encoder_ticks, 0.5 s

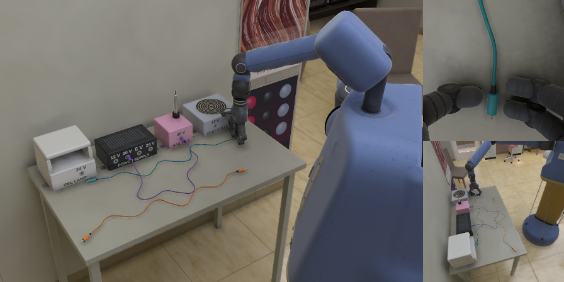R joints 82 85 -104 92 -67 -2 155, 551 -777 4, 0 0 -100, 54 -84 0, 23, tips 0 -23 158, 15 22 159, -15 23 160. Torso joints 727. Base. Camera 80 1024 1257, 26 -79 -56, -95 -32 2
2981,3015,860,3100,1282,2026,3808,23,0,-23,158,15,22,159,-15,23,160,727,0,0,2048

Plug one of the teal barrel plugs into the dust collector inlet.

2974,3013,858,3096,1294,2026,3806,0,0,-8,150,15,9,154,-15,9,154,727,0,0,2048
